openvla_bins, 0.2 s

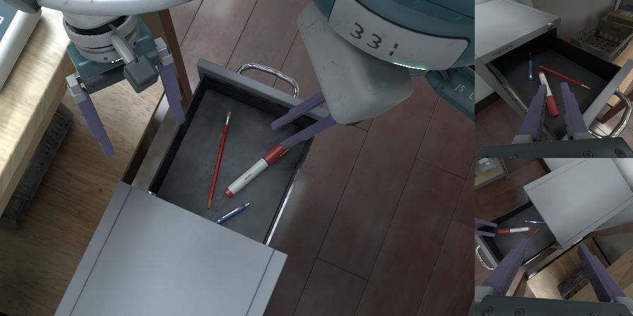R -113 -35 677, 11 60 79, -88 43 -20, 80. L 74 -39 894, -77 45 45, -42 -89 17, 22. Camera 965, -1 -20 -98

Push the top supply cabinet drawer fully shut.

128 128 128 128 128 128 255 143 96 126 123 122 133 1
